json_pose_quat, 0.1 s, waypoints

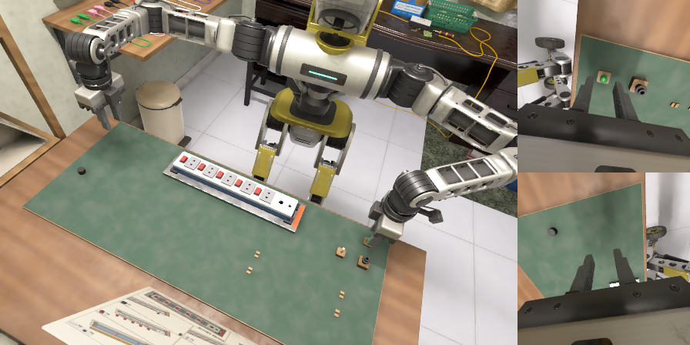R 339 -501 132, 0 0 -100, -99 11 0, 32. L 369 250 54, 0 0 -100, 99 -11 0, 32. Base. Camera 824 10 728, -62 -11 -78, -31 94 11
{"right": {"position": [0.339, -0.501, 0.132], "rotation": [0.001, 0.668, -0.744, 0.000], "gripper": 0.032}, "left": {"position": [0.369, 0.250, 0.054], "rotation": [0.000, -0.744, -0.668, 0.001], "gripper": 0.032}, "base": [0.000, 0.000, 0.000]}

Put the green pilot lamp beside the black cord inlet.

{"right": {"position": [0.339, -0.500, 0.133], "rotation": [0.000, 0.668, -0.744, 0.000]}, "left": {"position": [0.369, 0.248, 0.037], "rotation": [-0.002, -0.746, -0.666, -0.001]}}
